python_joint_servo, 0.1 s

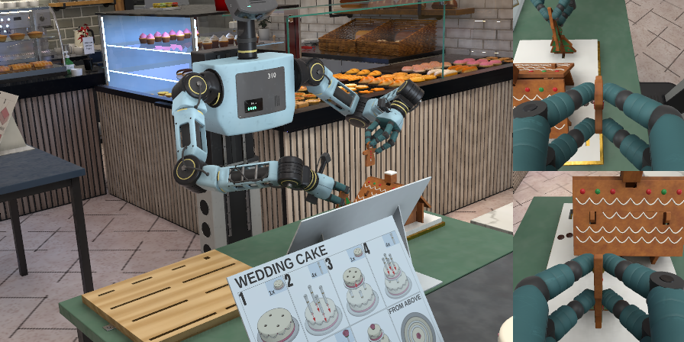R joints 30 25 -33 87 89 -74 24, 489 -20 112, -2 85 -52, 100 3 0, 1, tips 19 -9 131, 19 9 131, -19 8 131, -19 -9 130. L joints 5 50 5 115 103 -93 29, 392 220 197, -1 -76 -64, -100 1 0, 1, tips 18 9 131, 19 -9 131, -19 -8 131, -19 9 130. Torso joints 714. Base. Camera 1839 -1319 736, -77 57 -28, 61 79 -5
right.servo_j([0.525, 0.437, -0.570, 1.525, 1.547, -1.285, 0.414])
right.gripper.move(0.001)
right.move_thumb(0.019, -0.009, 0.131)
right.move_index(0.019, 0.009, 0.131)
right.move_middle(-0.019, 0.008, 0.131)
right.move_ring(-0.019, -0.009, 0.130)
left.servo_j([0.081, 0.880, 0.095, 2.005, 1.798, -1.630, 0.498])
left.gripper.move(0.001)
left.move_thumb(0.018, 0.009, 0.131)
left.move_index(0.019, -0.009, 0.131)
left.move_middle(-0.019, -0.008, 0.131)
left.move_ring(-0.019, 0.009, 0.130)
torso.move(0.714)
base.move(0.000, 0.000, 0.000)

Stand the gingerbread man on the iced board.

right.servo_j([0.506, 0.422, -0.580, 1.475, 1.538, -1.264, 0.358])
right.gripper.move(0.000)
right.move_thumb(0.019, 0.002, 0.126)
right.move_index(0.019, -0.010, 0.121)
right.move_middle(-0.019, -0.010, 0.121)
right.move_ring(-0.019, 0.008, 0.121)
left.move_thumb(0.018, -0.002, 0.126)
left.move_index(0.019, 0.010, 0.121)
left.move_middle(-0.019, 0.010, 0.121)
left.move_ring(-0.019, -0.008, 0.121)
